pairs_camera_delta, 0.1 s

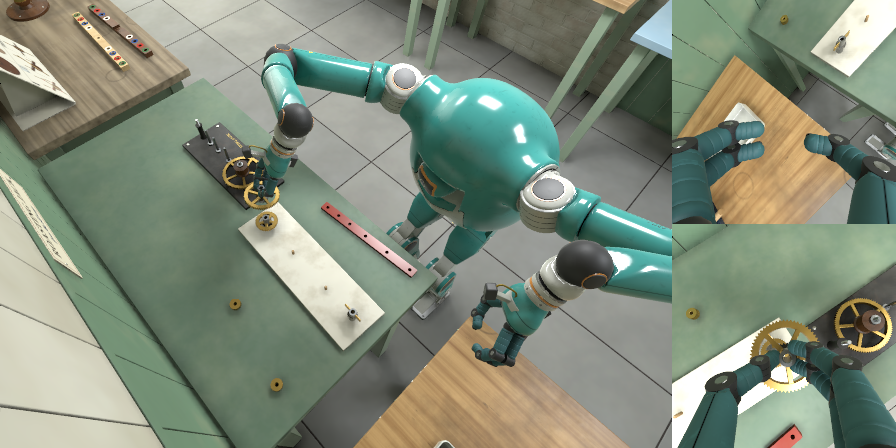R -187 -89 982, -44 55 71, -20 -83 51, 7, tips 0 -11 145, 12 12 146, -12 13 147. L 258 213 714, -46 65 60, 12 -62 77, 38, tips 0 28 130, 12 -27 130, -12 -27 130. Base. Camera 956, 0 -51 -86

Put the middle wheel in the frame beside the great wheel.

R: position x=-25 y=-32 z=+19 rotation rx=+0.5 ry=+5.3 rz=+7.9 grip=-7 thumb thumb_x=+0 thumb_y=+11 thumb_z=-4 index index_x=+0 index_y=-9 index_z=-3 middle middle_x=+0 middle_y=-10 middle_z=-4 | L: position x=+0 y=+0 z=+0 grip=+1 thumb thumb_x=+0 thumb_y=+0 thumb_z=+0 index index_x=+0 index_y=+0 index_z=+0 middle middle_x=+0 middle_y=+0 middle_z=+0 | base forward=+0 left=+0 turn_left=+0.0
